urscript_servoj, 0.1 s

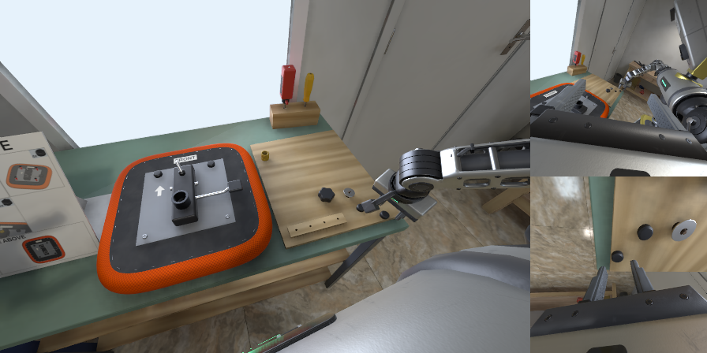R joints 40 95 -80 130 46 -69 129, 254 -437 52, 9 -33 -94, 97 23 1, 42. L joints 1 44 48 122 -41 92 -24, 277 279 416, 21 -98 -7, -96 -22 17, 110. Torso joints 469. Base. Head -21 50. Camera 112 -28 518, 60 -23 -77, -36 -93 0
servoj([0.7010, 1.6501, -1.4008, 2.2703, 0.7989, -1.2027, 2.2467]) # right
rq_move(159) # right
servoj([0.0234, 0.7624, 0.8368, 2.1273, -0.7206, 1.6040, -0.4148]) # left
rq_move(0) # left
set_torso([0.469])
set_base([0.000, 0.000, 0.0000])
set_head([-0.3706, 0.8732])

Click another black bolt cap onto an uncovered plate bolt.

servoj([0.6728, 1.6017, -1.4230, 2.2295, 0.7504, -1.1831, 2.2793]) # right
set_base([0.000, 0.000, 0.0003])
